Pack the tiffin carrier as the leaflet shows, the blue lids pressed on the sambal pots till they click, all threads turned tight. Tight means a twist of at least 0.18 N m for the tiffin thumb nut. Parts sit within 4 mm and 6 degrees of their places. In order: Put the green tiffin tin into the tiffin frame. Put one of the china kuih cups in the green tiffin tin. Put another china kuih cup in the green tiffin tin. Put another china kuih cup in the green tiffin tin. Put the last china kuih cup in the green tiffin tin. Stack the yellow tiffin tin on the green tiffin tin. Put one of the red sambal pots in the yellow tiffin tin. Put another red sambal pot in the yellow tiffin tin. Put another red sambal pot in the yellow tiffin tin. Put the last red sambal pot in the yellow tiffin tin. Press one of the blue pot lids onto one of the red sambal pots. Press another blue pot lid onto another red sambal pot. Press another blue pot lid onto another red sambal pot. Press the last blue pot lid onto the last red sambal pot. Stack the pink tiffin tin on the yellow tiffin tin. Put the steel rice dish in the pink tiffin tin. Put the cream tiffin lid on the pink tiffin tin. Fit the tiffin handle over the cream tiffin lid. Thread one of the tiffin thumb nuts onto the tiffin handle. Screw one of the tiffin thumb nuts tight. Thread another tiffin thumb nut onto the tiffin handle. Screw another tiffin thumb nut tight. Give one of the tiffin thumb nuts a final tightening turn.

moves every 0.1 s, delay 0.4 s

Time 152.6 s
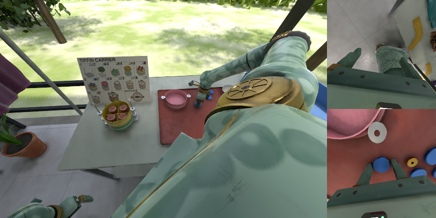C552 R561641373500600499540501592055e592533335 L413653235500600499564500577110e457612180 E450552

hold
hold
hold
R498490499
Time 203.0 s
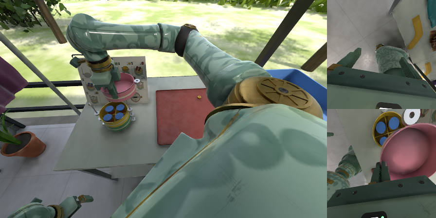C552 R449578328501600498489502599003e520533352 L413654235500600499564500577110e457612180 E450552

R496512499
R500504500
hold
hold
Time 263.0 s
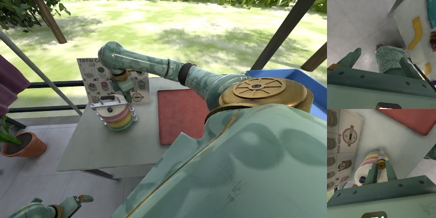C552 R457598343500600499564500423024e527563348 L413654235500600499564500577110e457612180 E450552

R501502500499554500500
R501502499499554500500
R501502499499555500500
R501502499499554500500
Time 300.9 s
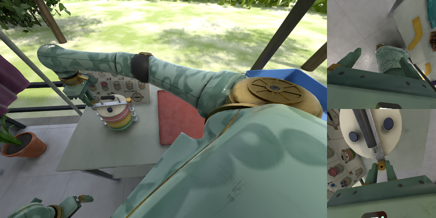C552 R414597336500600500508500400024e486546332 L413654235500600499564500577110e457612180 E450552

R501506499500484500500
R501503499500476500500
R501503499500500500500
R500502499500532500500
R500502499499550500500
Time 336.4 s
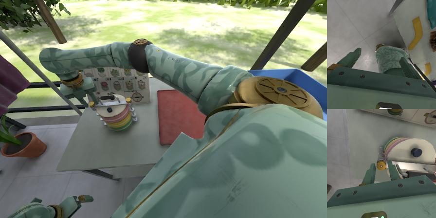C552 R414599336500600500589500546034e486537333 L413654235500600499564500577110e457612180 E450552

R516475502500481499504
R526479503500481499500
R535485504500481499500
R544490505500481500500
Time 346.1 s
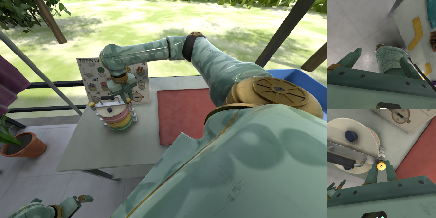C552 R457599343500600500576500564024e529539353 L413654235500600499564500577110e457612180 E450552

hold
hold
R500499500500500500511
hold
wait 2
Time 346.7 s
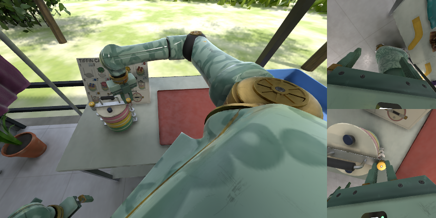C552 R457599343501600500581500558023e529538353 L413654235500600499564500577110e457612180 E450552

R500498500
R501489499
R502477498
R504467497
R506462495
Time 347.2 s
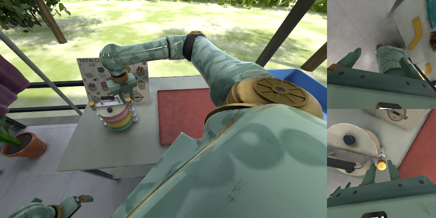C552 R457599343501600500581500558034e529538353 L413654235500600499564500577110e457612180 E450552

R509461493
R513462489
R519467485
R523473482
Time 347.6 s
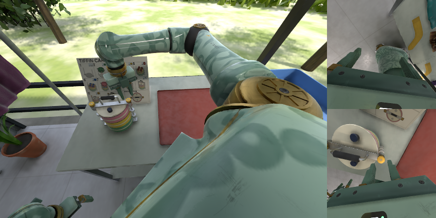C552 R458588342500600500581500559034e530533354 L413654235500600499564500577110e457612180 E450552

R523482482
R519490485
R511496491
hold
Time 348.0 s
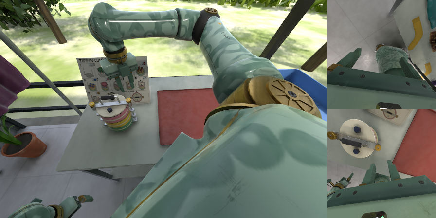C552 R465573337500600500581500559034e534524354 L413654235500600499564500577110e457612180 E450552

hold
hold
hold
hold
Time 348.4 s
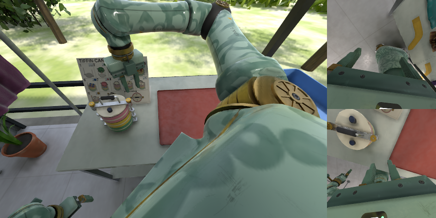C552 R471569332500600500581500559034e540520353 L413654235500600499564500577110e457612180 E450552

R500499500
hold
hold
hold
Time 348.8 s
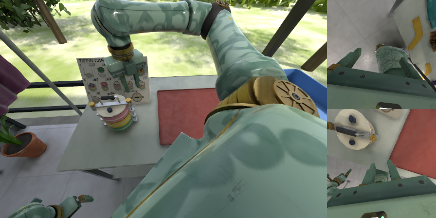C552 R471569332501600500581500559034e540520353 L413654235500600499564500577110e457612180 E450552

hold
hold
hold
hold
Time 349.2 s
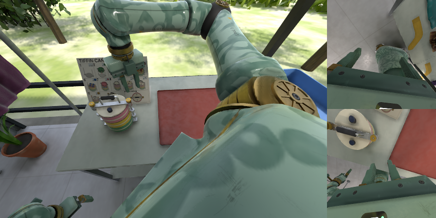C552 R471569332501600500581500559034e540520353 L413654235500600499564500577110e457612180 E450552

done
